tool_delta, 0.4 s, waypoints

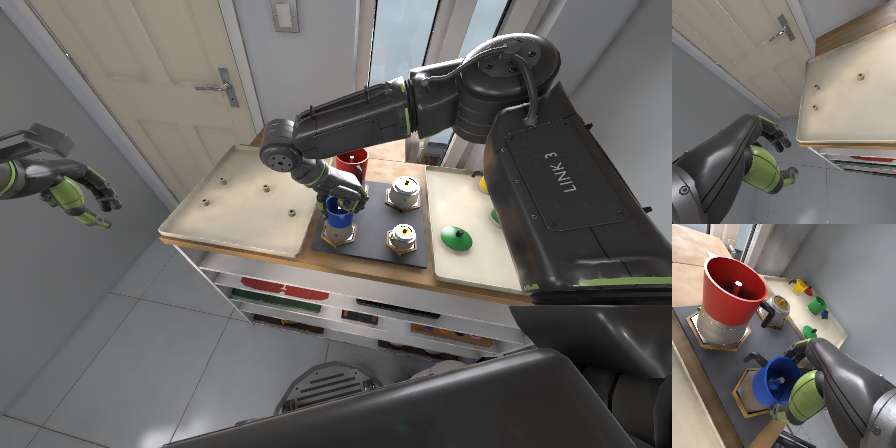R 11 394 372, 1 100 0, 96 -1 29, 60, tips 9 9 124, 24 84 125, 6 83 125, -10 43 55, -22 42 51. L -412 298 271, 1 100 1, 36 1 -93, 31, tips 16 -24 124, 23 -69 125, 6 -70 125, -10 -40 66, -21 -39 59. Base. Camera 502, 0 77 64, 100 0 0

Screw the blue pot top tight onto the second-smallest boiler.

R502501501500500502505t499496500i501504500m500504500r500500500l500500500 L500499500500500500499t500500500i500500500m500500500r500500500l500500500 B500500500
